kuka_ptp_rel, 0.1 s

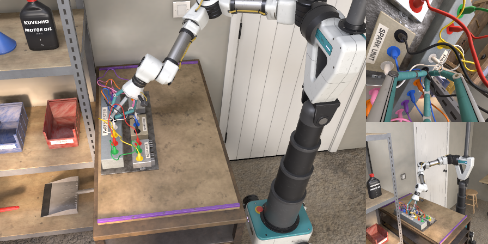R joints 81 38 -113 87 47 -47 74, 763 -215 93, 54 -1 -84, 84 0 54, 7, tips 0 -7 194, 6 9 198, -11 6 199. Torso joints 545. Base. Camera 682 1005 1229, -12 -71 -70, -99 15 2

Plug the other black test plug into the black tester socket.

PTP_REL {A1 0.32, A2 0.05, A3 -0.18, A4 0.24, A5 0.09, A6 -0.08, A7 0.12}
GRIP(0.0)
SET_thumb({thumb_x 0.0, thumb_y -10.2, thumb_z 4.2})
SET_index({index_x 14.9, index_y 8.8, index_z 7.0})
SET_middle({middle_x -15.1, middle_y 8.7, middle_z 7.0})
SET_torso({t1 0.9})
SET_base({forward -0.4, left 0.0, turn_left 0.00})
